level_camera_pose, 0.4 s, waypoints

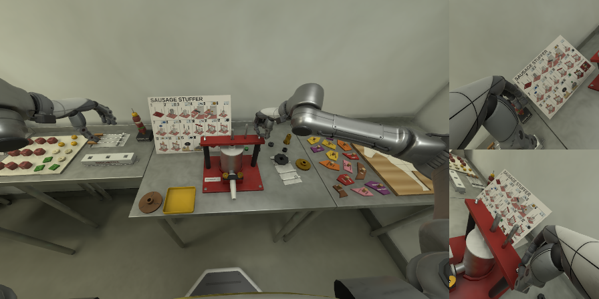R 149 417 488, -9 100 0, -54 -5 84, 0, tips 18 39 122, 19 62 124, 7 48 70, -11 45 62. L -405 322 402, 4 98 17, -21 17 -96, 60, tips 12 -13 134, 25 -89 135, 7 -89 136, -11 -90 132. Base. Head -3 46. Camera 636, 0 72 69, 100 0 0
R537604372491600500446495584000t500500500i500500500m500500500r500500500 L399580350504598517479517404060t500500500i500500500m500500500r500500500 B500500500 E500500

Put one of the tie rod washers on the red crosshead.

R537605372491600500446495584000t501504499i501496498 Lt500501500m500499500
